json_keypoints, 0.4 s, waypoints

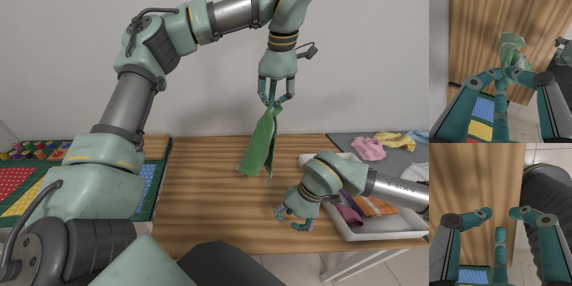R 433 15 930, 1 7 -100, -99 -15 -2, 30, tips 0 -23 147, 20 12 147, -20 11 147. L 551 191 1235, 24 4 -97, -11 -99 -6, 2, tips 0 17 147, 5 -1 149, -5 -2 149. Base. Head 37 39. Camera 95 53 1440, 61 47 -63, 61 -80 0
{"right": {"points": [432.3, 6.6, 1049.9, 457.9, 18.4, 930.7, 408.6, 11.1, 929.8], "thumb": [0.0, -22.9, 146.8], "index": [19.9, 11.6, 146.7], "middle": [-19.8, 11.3, 146.7]}, "left": {"points": [522.1, 187.1, 1351.3, 549.6, 180.2, 1234.1, 552.0, 202.3, 1235.5], "thumb": [0.0, 16.9, 146.6], "index": [5.3, -0.5, 148.6], "middle": [-4.6, -2.3, 149.1]}, "base": [0.0, 0.0, 0.000], "head": [0.650, 0.682]}

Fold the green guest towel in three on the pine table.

{"right": {"points": [432.4, 6.6, 1049.9, 457.9, 18.4, 930.6, 408.8, 11.1, 929.7], "index": [19.7, 11.7, 147.2], "middle": [-19.6, 11.6, 146.9]}, "left": {"points": [522.0, 187.1, 1351.5, 548.5, 172.0, 1233.8, 552.7, 210.5, 1236.2], "thumb": [0.0, -1.1, 137.6], "index": [-21.9, 12.8, 127.6], "middle": [22.4, 12.8, 127.7]}, "head": [0.649, 0.682]}
